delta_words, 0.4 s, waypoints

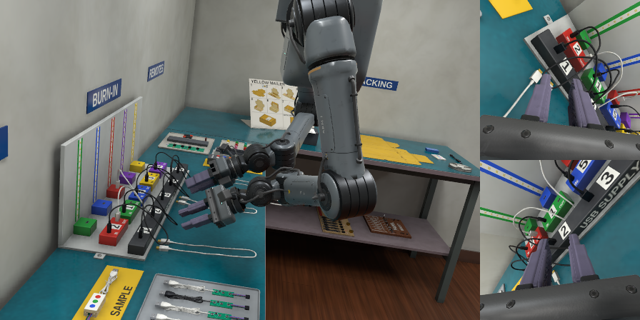R -72 495 1268, -86 50 -10, 31 67 68, 27. L -67 520 1091, -87 50 -1, -36 -61 71, 27. Base. Camera 605, 4 30 95, 99 -14 0

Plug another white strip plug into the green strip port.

R right 45 down 43 near 14 tipaway 34 ccw 20 tipleft 4 L right 31 down 42 near 4 tipnear 35 cw 20 tipright 1 B500500500
